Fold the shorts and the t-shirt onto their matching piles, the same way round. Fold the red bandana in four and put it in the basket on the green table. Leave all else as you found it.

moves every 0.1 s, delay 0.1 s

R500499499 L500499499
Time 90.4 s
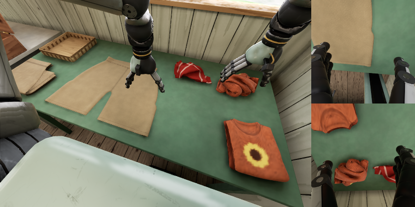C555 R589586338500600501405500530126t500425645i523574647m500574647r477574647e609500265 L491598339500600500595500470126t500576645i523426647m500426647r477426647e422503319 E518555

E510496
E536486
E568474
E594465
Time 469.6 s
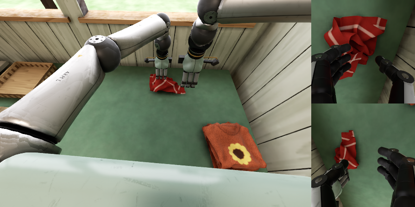C557 R539606352501599514492515401060t500460645i523538646m500538646r477538647e596515301 L510639393500598519504481598050t500535645i523467647m500467647r477467647e463556323 E505557

Re498498503 L500498498501500499500e504511498
Le503512498
L497502497e505514497
Le505513497
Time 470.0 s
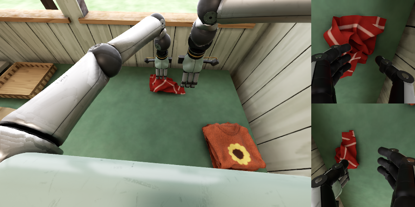C557 R538606352501599515492515401060t500460645i523538646m500538646r477538647e596515301 L510639393501598520504480598050t500535645i523467647m500467647r477467647e463562323 E505557

Le503509498
L499498499e503508498
Le504511497
Le502512497
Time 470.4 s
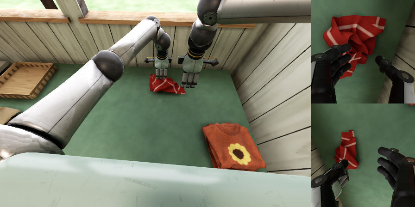C557 R538607352501599514492515401060t500460645i523538646m500538646r477538647e596516301 L510639393501598520504480598050t500535645i523467647m500467647r477467647e463567322 E505557

Le502511497
Le503513496
Le502514496
Le503515495
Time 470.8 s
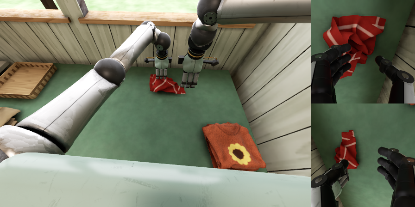C557 R539607352501599514492515401060t500460645i523538646m500538646r477538647e596515301 L510639393501598519504481598050t500535645i523467647m500467647r477467647e464572321 E505557

L499498499e503516494
L499499499e503518493
Le503518493
Le504515493
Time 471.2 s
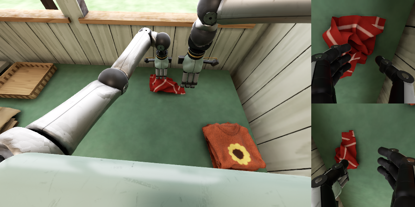C557 R539607352501599515492515401060t500460645i523538646m500538646r477538647e596515301 L510640393501598519504481598050t500535645i523467647m500467647r477467647e465580318 E505557

L502501498499500500500
L504503497498500500500
L507505497497500500500
L509507497495500500500
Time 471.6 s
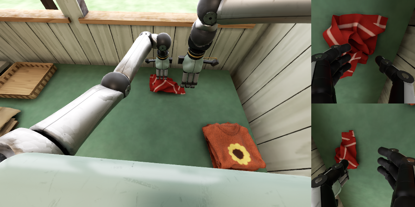C557 R539607352501599515492515401060t500460645i523538646m500538646r477538647e596516301 L511641393501599517504483598050t500535645i523467647m500467647r477467647e467583316 E505557

L509509498494500500500
L508510498494500500500
L506511498494500500500
L504512498495500501500
